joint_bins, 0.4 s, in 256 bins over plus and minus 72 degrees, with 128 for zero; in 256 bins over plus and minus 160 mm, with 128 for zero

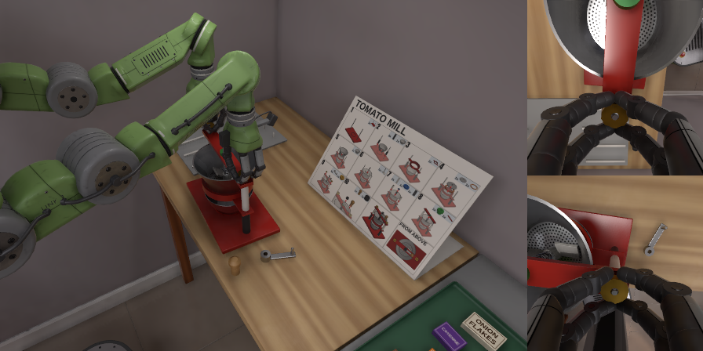R joints 0 0 82 23 130 134 -129, 560 -201 218, -1 0 -100, -18 -98 0, 3, tips 19 -9 145, 18 10 145, -18 7 144, -18 -6 143. L joints -18 45 14 50 126 140 127, 639 16 218, 0 0 -100, -96 29 0, 0, tips 19 6 145, 18 -8 145, -18 -6 145, -18 7 145. Torso joints 845. Base. Camera 101 -698 794, 55 52 -65, 68 -73 0

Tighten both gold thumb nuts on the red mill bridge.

128 130 115 145 120 140 202 0 128 128 128 128 128 128 128 128 128 128 129 128 128 124 138 120 130 125 51 0 128 132 129 128 123 131 128 122 130 128 133 131 128 128 128 128
